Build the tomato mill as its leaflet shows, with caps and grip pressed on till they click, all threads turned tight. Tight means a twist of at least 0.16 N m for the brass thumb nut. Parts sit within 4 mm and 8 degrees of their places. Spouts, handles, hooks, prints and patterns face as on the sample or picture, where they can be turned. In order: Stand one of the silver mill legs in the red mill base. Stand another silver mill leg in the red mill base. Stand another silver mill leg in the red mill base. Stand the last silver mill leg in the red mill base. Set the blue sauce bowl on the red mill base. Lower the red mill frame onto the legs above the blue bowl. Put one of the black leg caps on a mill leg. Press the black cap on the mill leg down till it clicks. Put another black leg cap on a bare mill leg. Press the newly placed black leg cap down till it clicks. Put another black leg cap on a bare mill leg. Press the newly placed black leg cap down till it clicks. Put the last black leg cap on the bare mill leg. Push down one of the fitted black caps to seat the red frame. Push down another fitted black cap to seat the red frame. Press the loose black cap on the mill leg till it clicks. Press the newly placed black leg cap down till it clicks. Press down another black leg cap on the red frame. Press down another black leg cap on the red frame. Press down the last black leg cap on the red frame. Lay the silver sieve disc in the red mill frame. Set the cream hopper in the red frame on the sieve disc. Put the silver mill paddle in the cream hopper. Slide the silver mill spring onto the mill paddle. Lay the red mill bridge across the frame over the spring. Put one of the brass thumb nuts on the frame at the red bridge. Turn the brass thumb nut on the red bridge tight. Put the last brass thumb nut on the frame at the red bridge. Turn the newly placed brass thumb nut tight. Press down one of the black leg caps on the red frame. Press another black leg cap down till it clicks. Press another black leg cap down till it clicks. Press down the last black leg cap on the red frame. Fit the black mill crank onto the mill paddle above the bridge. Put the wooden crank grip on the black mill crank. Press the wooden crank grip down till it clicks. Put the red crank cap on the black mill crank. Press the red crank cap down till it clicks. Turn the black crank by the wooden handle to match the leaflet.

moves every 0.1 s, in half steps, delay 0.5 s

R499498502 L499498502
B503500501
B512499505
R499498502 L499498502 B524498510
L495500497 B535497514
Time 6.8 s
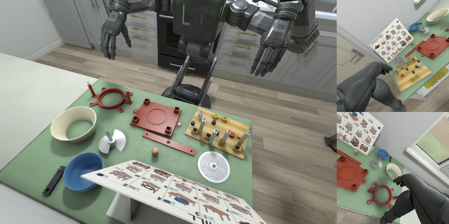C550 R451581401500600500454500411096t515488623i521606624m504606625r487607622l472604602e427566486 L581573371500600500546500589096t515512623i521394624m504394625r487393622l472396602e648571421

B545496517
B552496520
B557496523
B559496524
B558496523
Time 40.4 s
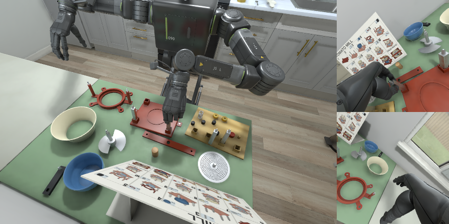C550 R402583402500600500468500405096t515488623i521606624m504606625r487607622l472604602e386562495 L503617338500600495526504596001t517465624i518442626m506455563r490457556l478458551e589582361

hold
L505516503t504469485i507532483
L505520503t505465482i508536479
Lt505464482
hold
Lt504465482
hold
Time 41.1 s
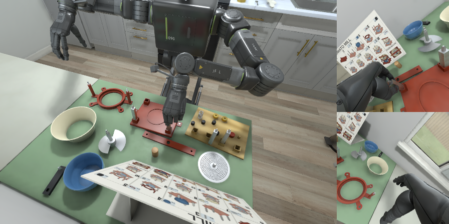C550 R402583402500600500468500405096t515488623i521606624m504606625r487607622l472604602e386562495 L503620338499600495526505596001t516464624i516442625m506455563r490457556l478458551e589584362

hold
L503512502
L502504501
L502500501
L502496501
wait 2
Lt503472488i506529486
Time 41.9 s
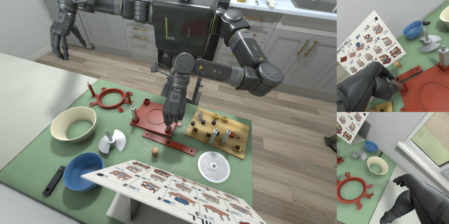C550 R402583402500600500468500405096t515488623i521606624m504606625r487607622l472604602e386562495 L503620338499600495526505596000t516464624i516442625m506455563r490457556l478458551e589584362

Lt501490497i502510497
Lt500501500i500499500
Lt500501500i500499500
Lt500502500i500499500
Lt500502500i500499500
Lt500506499i499495499m500500502r500501501l500501501
Lt499509500i499490499m500499504r500503503l500500503
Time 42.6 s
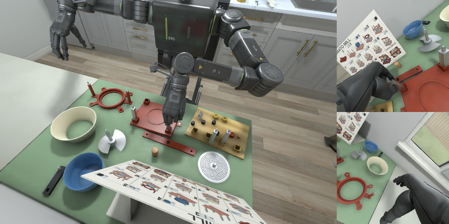C550 R402583402500600500468500405096t515488623i521606624m504606625r487607622l472604602e386562495 L503620338500600496526504596002t516465624i516441626m506455563r490457556l478458551e589584361

Li499492499m500501504r500502506l500501504
Lm500502507l501503504
L502496501i500499500m500501505r500500503l501502505
L502486501m500499504r500500502
L502474501m500500503r500500502
L502458501m500500503r500500502l500500502
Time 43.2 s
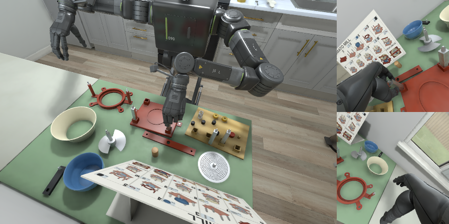C550 R402583402500600500468500405096t515488623i521606624m504606625r487607622l472604602e386562495 L503619338500600496526504596011t516471624i515435625m507455564r490459557l478459552e589584361

L503450502r500500502
L503452502r500500502
L502462501m500500501r500500502e496476495
L502478501
hold
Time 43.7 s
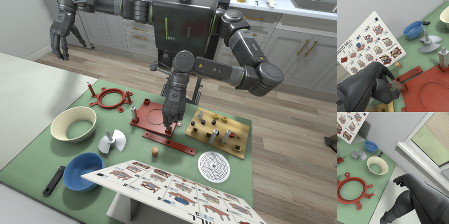C550 R402583402500600500468500405096t515488623i521606624m504606625r487607622l472604602e386562495 L503617338500600496526504596018t515476624i515430625m507455571r490460563l479461558e588583361

hold
hold
L515498498
L532496494500502500500
L559494484502504501500
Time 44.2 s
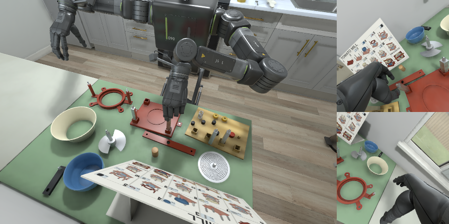C550 R402583402500600500468500405096t515488623i521606624m504606625r487607622l472604602e386562495 L503608338500600496526504596018t515476624i515430625m507456574r490460566l478461560e588578360

L581492478503508499500
L598490473503508499500
L606488471503510499500
L609488470502510501500e603484550
L608490472502510501500e597480556
L605492472503508499500
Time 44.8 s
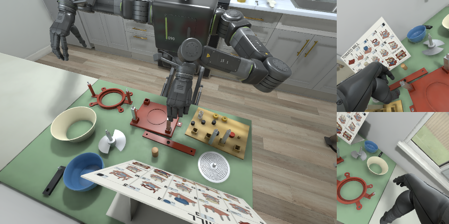C550 R402583402500600500468500405096t515488623i521606624m504606625r487607622l472604602e386562495 L508608337500600496528504596018t515476624i515430625m507456574r490460566l479461560e593578361

L593496477503508499500
L563510484
L536518491
L513518498
hold
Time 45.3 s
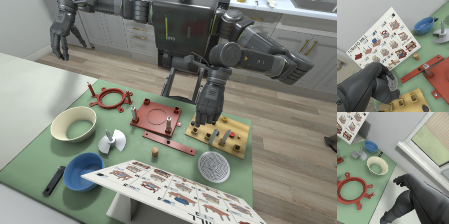C550 R402583402500600500468500405096t515488623i521606624m504606625r487607622l472604602e386562495 L533606330500600498535502594018t515476624i515430625m507456574r490460566l479461560e617575372

L500500500500500500500
L500498500
hold
L500504500500502500500
L501518498500504500500
